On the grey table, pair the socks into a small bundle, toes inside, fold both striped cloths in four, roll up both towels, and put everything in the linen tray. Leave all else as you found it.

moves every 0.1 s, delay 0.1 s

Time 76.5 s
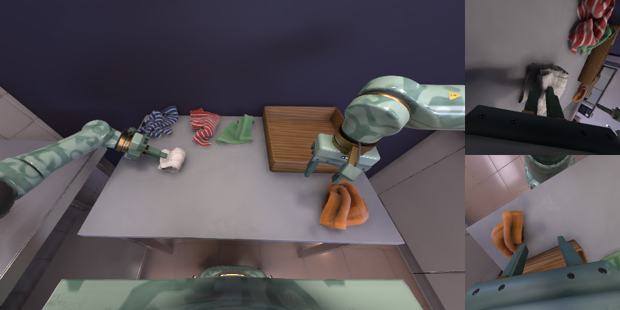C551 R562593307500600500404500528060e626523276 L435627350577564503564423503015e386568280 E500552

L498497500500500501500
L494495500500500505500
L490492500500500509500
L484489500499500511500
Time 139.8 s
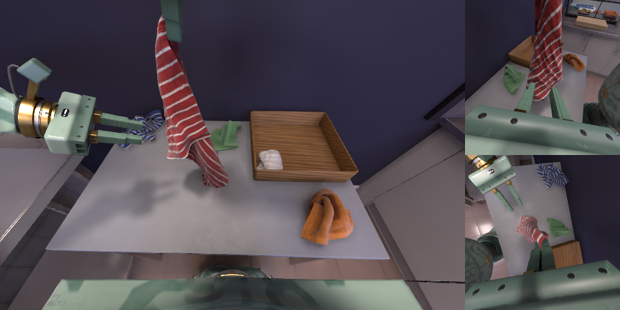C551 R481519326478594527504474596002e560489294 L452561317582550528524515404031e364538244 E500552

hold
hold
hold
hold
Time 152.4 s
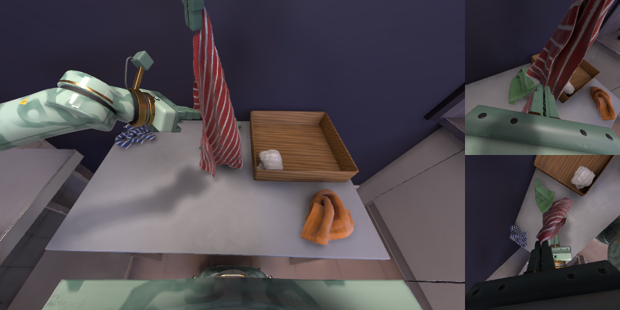C551 R486519339483595526563531429002e556494297 L480565339561553559570500428002e380546281 E500552

R499500497504483496500 L487493496500504504500
R498501497504483496500 L486493496500504504500
R498501496503482496500 L484493496500504504500
R499501496503482496500 L483492497500503504500
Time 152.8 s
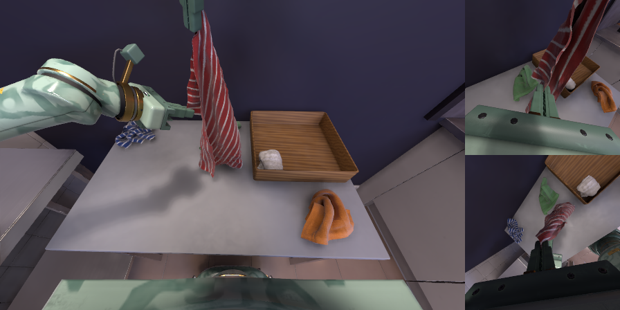C551 R485519339482595527579530447002e557494297 L475563338561557556566504425002e377543278 E500552

R499500497504483497500 L483492496500503504500
R498500497504483497500 L482491495500504504500
R498501496504482496500 L482491495500504504500
R498501495504482496500 L481491496500504505500
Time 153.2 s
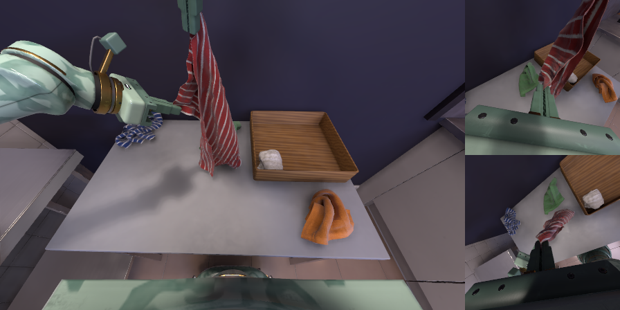C551 R485520337480594527591528470002e558494297 L468559337560560553562508422002e373540272 E500552

R499501496503483496500 L481490496500504505500
R499501496503483496500 L482490496500504504500
R499501496504482496500 L483491496500503504500
R499501496504482496500 L483491496500503504500
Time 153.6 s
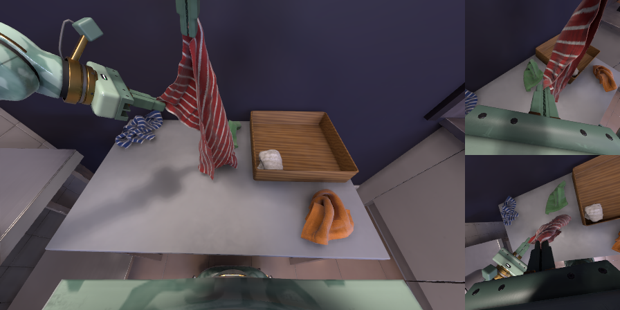C551 R484520336479594527597523496002e559494297 L460555335559564550557511418002e371538266 E500552

R499501496503483497500 L484490496500504504500
R499502496503483497500 L485490497500504504500
R499502497504483496500 L486490497501504505500
R500502497505483497500 L487489497501504506500
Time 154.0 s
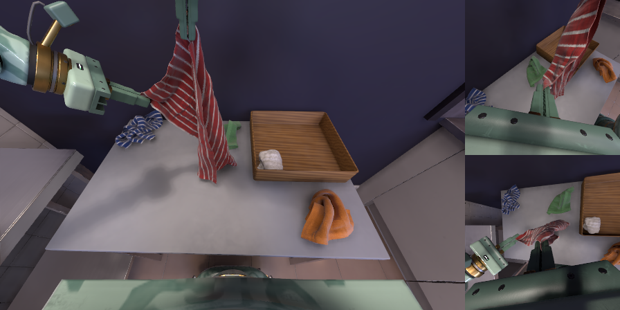C551 R483521334477594526596517522002e560494297 L453551334558567547552515416002e369536263 E500552

R500502496506483497500 L487489497501505506500
R500502496505483497500 L487488497501505505500
R499502496505483497500 L487488497501505505500
R499503496505483497500 L487487497501504506500
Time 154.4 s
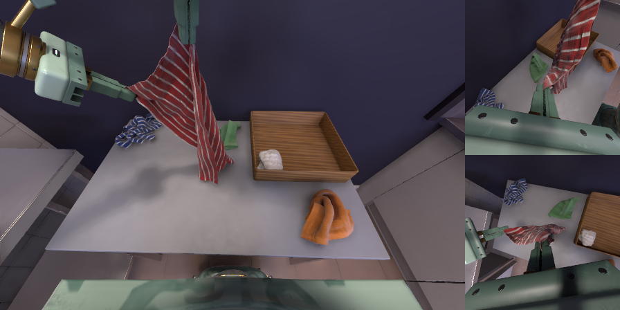C551 R483522333475593528588510547002e562494298 L447547333555571544544520413002e368534261 E500552

R500503495505484497500 L487487497500504506500
R501503496505484497500 L488486497500505506500
R500503496505483497500 L488487497501505506500
R500503496505483497500 L488487497501505506500
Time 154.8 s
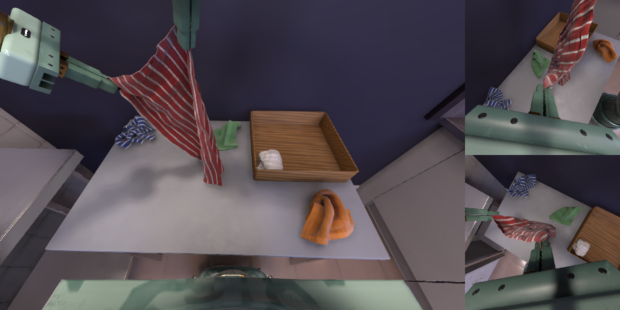C551 R483524332473592528574501567002e565495298 L441541332552575541537524410002e369532261 E500552

R500503496505483497500 L488487497501504506500
R500503496505483497500 L489486498501504505500
R500503496505483498500 L489487498501505505500
R500503496505483498500 L489487498501505506500
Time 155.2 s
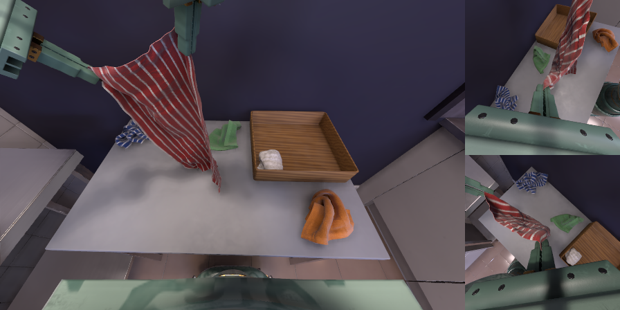C551 R483525330470591528555493583002e567496299 L436536331548578539529528408002e369530262 E500552

R500503497505483497500 L490488497501505506500
R500502497505484497500 L491489497501504506500
R499502497505484497500 L492490498501504506500
R500502497505483497500 L493490498500505506500
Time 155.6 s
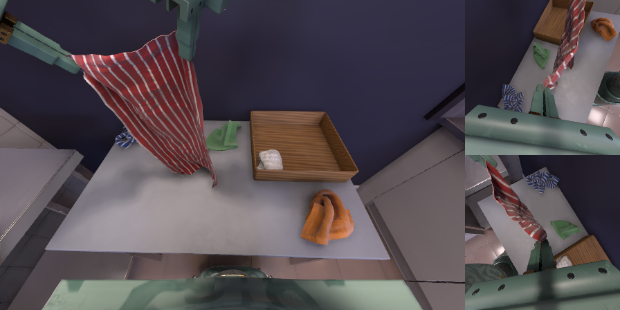C551 R483527329467590527533484593002e569497299 L432531330544582537520532407002e370528263 E500552

R501502497505483497500 L493492498500505506500
R500501498505484497500 L494493498501504505500
R500500498503490498500 L496496499501503503500
hold
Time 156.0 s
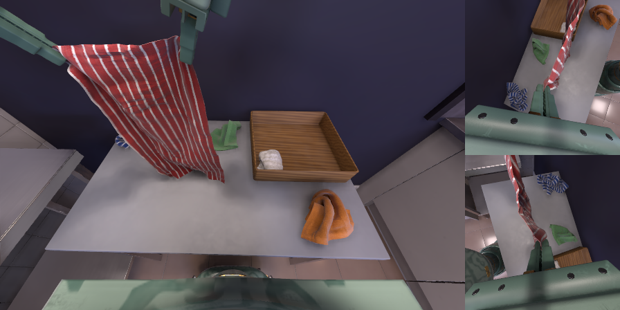C551 R483527328464590526509476597002e570498299 L429528329540585535511534406002e371526265 E500552

hold
hold
L501499499
hold
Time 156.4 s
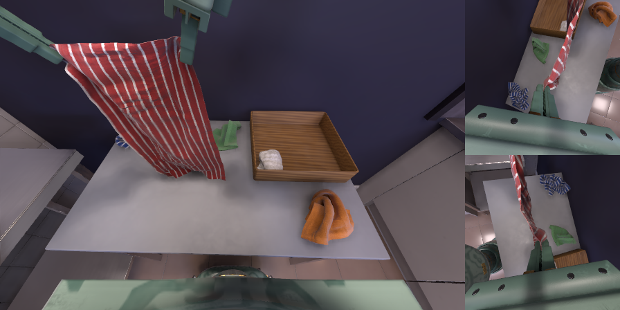C551 R483528328464590525506475597002e571498299 L428527329539585535509534406002e371526265 E500552

hold
hold
hold
hold
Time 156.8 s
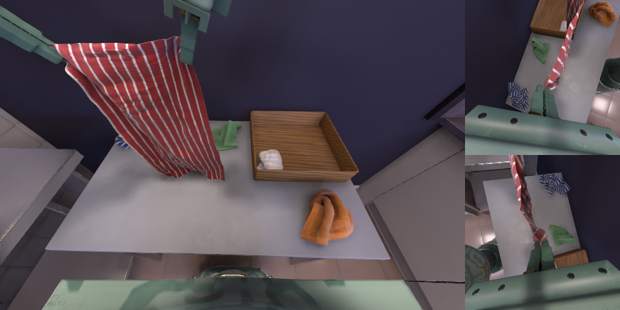C551 R483528328464590525506475597002e571498300 L429527329539585535509534406002e371525266 E500552

hold
hold
hold
hold
R499496494 L498496494
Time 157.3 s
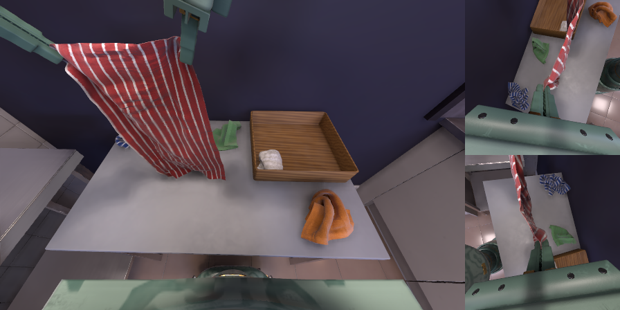C551 R483528328464590525506475597002e571498300 L429527329539585535509534406002e371525266 E500552

R498493488 L496493489
R497490484 L494490484
R497490483 L494489482
R497492483 L494491482
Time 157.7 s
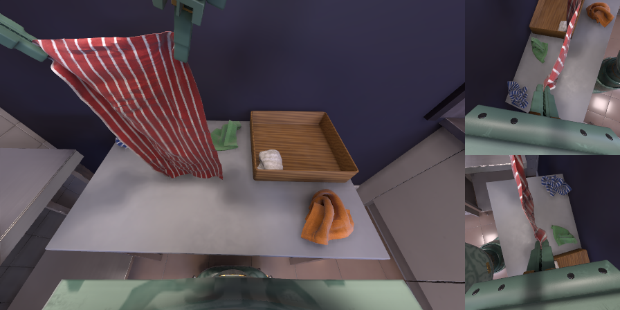C551 R482525323464590525506475597002e570496299 L427524324539585535509535407002e370525263 E500552

R496494483 L494494483
R496496483499499500500 L494497483501500500500
R496499483498499501500 L494499483502499501500
R496500483497499501500 L494500483503499501500
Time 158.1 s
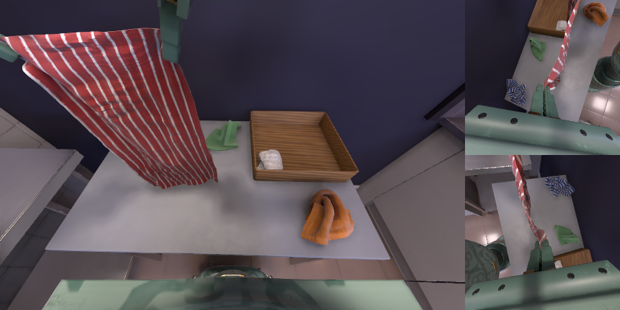C551 R480523316464590524505476597002e569494297 L424522317539585536510536407002e368525258 E500552

R495500483497499501500 L495500483503499501500
R495500482497499500500 L494500483503500501500
R495501482497500500500 L494501483503500501500
R495501483497500501500 L494501483503499501500
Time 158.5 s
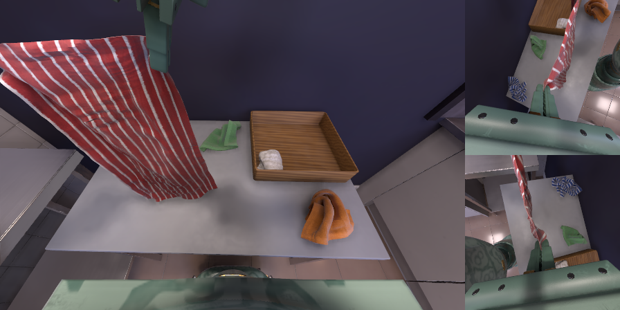C551 R478523309463591520505480598002e568493297 L421523310537583541510540409002e366527251 E500552

R495501484497499501500 L494500484503499502500
R495501485497499501500 L495500485
R495501487497499501500 L496501486502499501500
R496501488497499501500 L496501488503499501500
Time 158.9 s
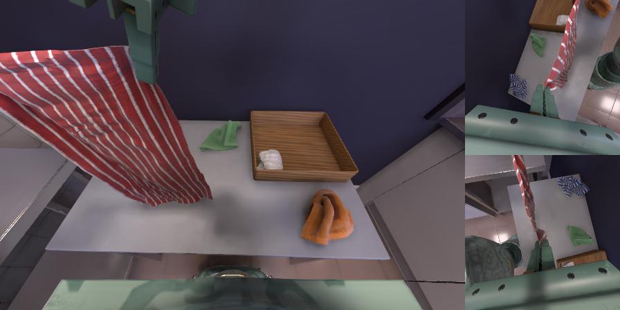C551 R475523303462591516504484599002e566493297 L419523304535582544511544411002e365530244 E500552

R497500490497499500500 L497500490503500501500
R499500494 L498500494502500501500
hold
hold
